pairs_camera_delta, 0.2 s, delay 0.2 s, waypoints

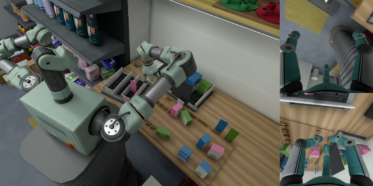R 78 -72 1096, 21 64 74, 81 -54 24, 23, tips 0 -20 146, 17 10 146, -17 10 147. L -509 -152 1091, 0 66 75, 97 -17 15, 142, tips 0 82 147, 71 -41 147, -71 -41 147. Base. Camera 929, 1 -66 -75

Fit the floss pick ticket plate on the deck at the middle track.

R: position x=+104 y=+50 z=-10 rotation rx=-0.3 ry=+1.5 rz=-9.6 grip=-1 thumb thumb_x=+0 thumb_y=+1 thumb_z=+0 index index_x=+0 index_y=-1 index_z=-1 middle middle_x=+0 middle_y=+1 middle_z=+0 | L: position x=+0 y=+0 z=+0 rotation rx=+0.3 ry=+0.1 rz=+0.0 thumb thumb_x=+0 thumb_y=+0 thumb_z=+0 | base forward=+0 left=+0 turn_left=+0.0
